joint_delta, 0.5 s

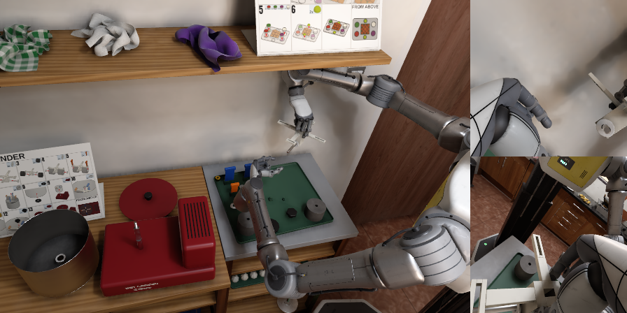R joints 78 40 -57 70 120 -110 -98, 647 -159 1103, -2 0 -100, -89 46 2, 18, tips 15 28 133, 18 77 135, 7 48 68, -11 46 60. L joints 35 24 -32 82 114 -38 15, 661 -42 990, -33 -94 -5, -94 33 1, 26, tips 14 -21 134, 17 -80 136, 7 -47 80, -11 -44 71. Torso joints 810. Base. Camera 176 842 1915, 46 -58 -67, -74 -67 7

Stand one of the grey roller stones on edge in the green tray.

R508502483497510504490485t507541482i505457481m500500500r500499501 L589669305709199540765499t500501500i500500500m500500500r500500500 T501 B500500500
